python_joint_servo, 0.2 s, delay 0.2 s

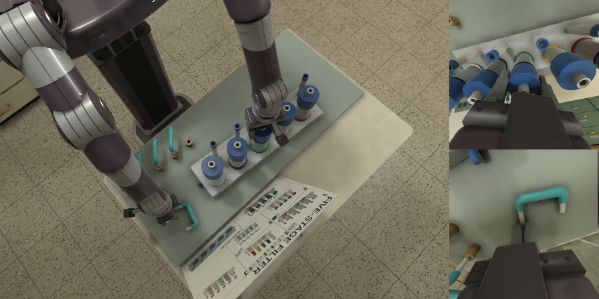R joints 10 85 27 50 0 18 -83, 473 -262 865, 1 0 -100, 96 -28 1, 8. L joints -12 61 29 62 0 28 163, 509 93 1005, 0 0 -100, 48 88 0, 59. Torso joints 986. Base. Camera 716 -197 1854, -27 19 -95, 67 74 -4
right.servo_j([0.174, 1.475, 0.464, 0.874, -0.006, 0.317, -1.450])
right.gripper.move(0.008)
left.servo_j([-0.208, 1.064, 0.506, 1.079, 0.002, 0.493, 2.852])
left.gripper.move(0.059)
torso.move(0.986)
base.move(0.000, 0.000, 0.000)

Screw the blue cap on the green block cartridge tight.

right.servo_j([0.173, 1.474, 0.464, 0.875, -0.006, 0.316, -1.450])
right.gripper.move(0.000)
left.servo_j([-0.207, 1.063, 0.506, 1.080, -0.002, 0.494, 2.497])
left.gripper.move(0.049)
